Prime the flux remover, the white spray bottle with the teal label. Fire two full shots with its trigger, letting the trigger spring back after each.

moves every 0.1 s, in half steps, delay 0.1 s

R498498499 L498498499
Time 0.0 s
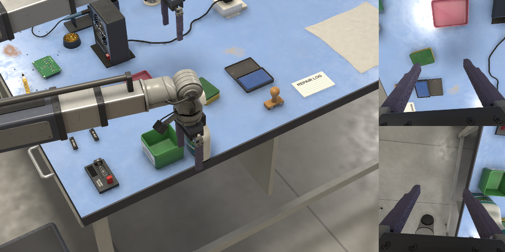C547 R492812511500600500449500586080e467749504 L478812640500600500449500586080e456749627

R497498512503500495500
R496496533507502488500
R492494559511504479500
R492490577513506471500
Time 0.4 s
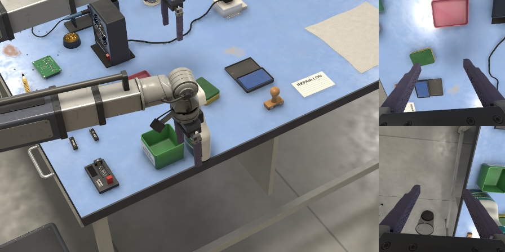C547 R491812518508600504451500587080e462749507 L478812640500600500449500586080e456749627

R490484588515506467500
R489478590518504467500
R489474590518504467500
R489468587518506467500
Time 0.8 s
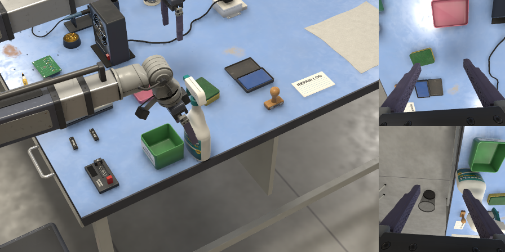C547 R489808536531594514454502589080e447749516 L478812640500600500449500586080e456749627

R487462586519506465500
R484456584519506465500
R482452583518506467500
R480448579518504467500
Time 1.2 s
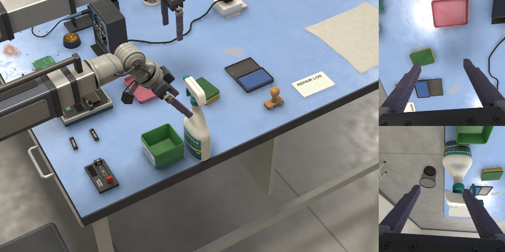C547 R487800554554581523459501591080e433749524 L478812640500600500449500586080e456749627

R479450569516504470500 L500498500
R481456554513504475500
R488470535508502484500
hold
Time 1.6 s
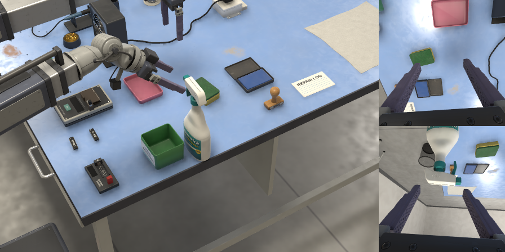C547 R483792565567569528461500592080e424749530 L478812640500600500449500586080e456749627

hold
hold
hold
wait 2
R499498497
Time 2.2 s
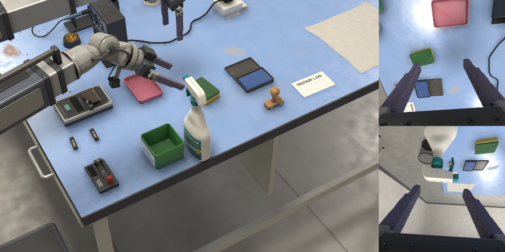C547 R483792566568568529461500592080e422749531 L478812640500600500449500586080e456749627

hold
hold
hold
R498502499 L498502499
R498512499e498516499 L498514499e500516500
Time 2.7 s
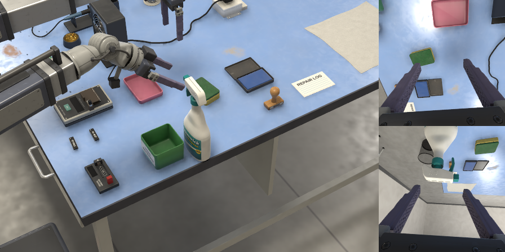C547 R483792565568568529461500592080e422749530 L478812640500600500449500586080e456749627

R498528499e498532499 L500530500e500532500
R500544500e502542501 L500544500e500542500
R500556500e505548503 L500556500e500548500
R500558500e506548501 L498558499e500548500
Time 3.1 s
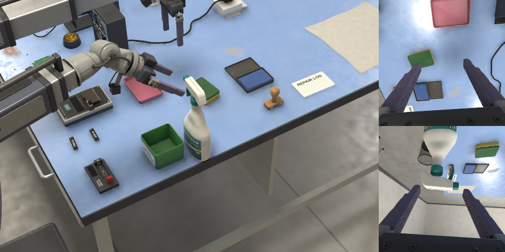C547 R483800565567568528461500592080e422757531 L478820640500600500449500586080e456757627

R498554499e504546500 L498558499e500546500
R498550499502500497500e500546500 L498558499e500546500
R498552499e500546500 L500558500e500546500
R500552500e502546501 L500558500e500546500
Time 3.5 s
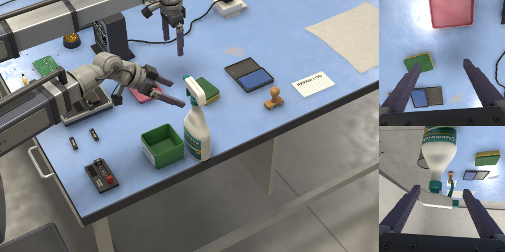C547 R483811565567569528461500592080e423767531 L478830640500600500449500586080e456767627

R500550500e502546501 L500556500e500546500
R500544500e498546499 L498552499e500546500
R498532499e493540496 L498538499e500540500
hold
